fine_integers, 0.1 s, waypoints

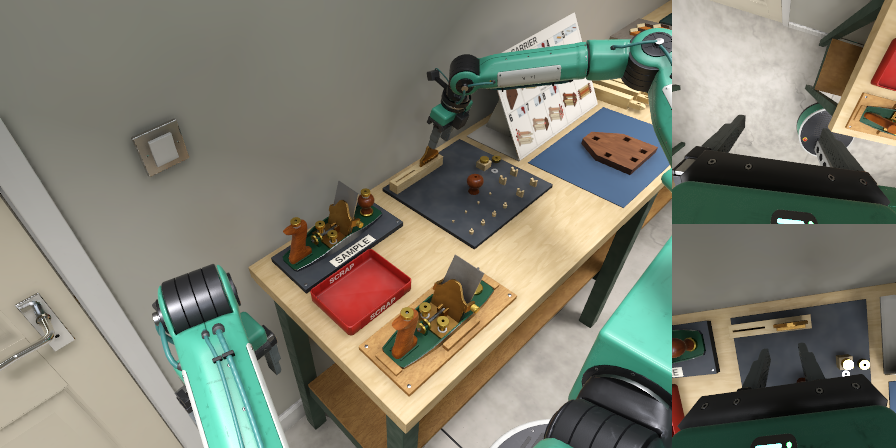R 732 -285 141, 28 1 -96, -2 -100 -2, 42. L 464 528 259, 0 0 -100, 0 -100 0, 110. Base. Camera 90 627 894, 56 -46 -69, -69 -72 -9
73203,-28526,14050,-30964,413,-4389,4175,46353,52798,25935,31402,15,-34,11000,0,0,0

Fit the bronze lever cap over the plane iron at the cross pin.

74575,-29448,13377,-31154,860,-4665,4176,46310,52800,25971,31412,13,-19,11000,-30,50,6
